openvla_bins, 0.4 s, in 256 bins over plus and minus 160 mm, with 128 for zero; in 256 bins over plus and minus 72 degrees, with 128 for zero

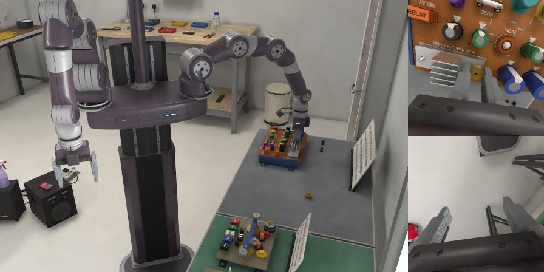R -391 134 1223, 1 88 48, 97 -14 22, 94. L 419 19 1776, 1 88 47, 28 -46 84, 24. Base. Camera 938, -1 -88 -47

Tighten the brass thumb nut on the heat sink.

128 128 128 128 128 128 255 127 128 128 129 199 166 0 128 128 128
